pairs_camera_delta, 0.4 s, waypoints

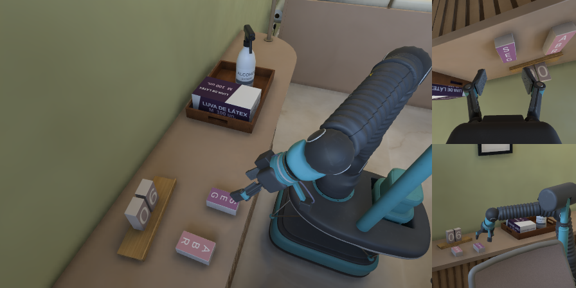R 68 101 594, -55 38 75, -53 53 -66, 70. Camera 611, -1 -67 -74

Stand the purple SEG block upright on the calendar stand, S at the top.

position x=-10 y=+25 z=+15 rotation rx=+8.9 ry=-7.4 rz=-8.4
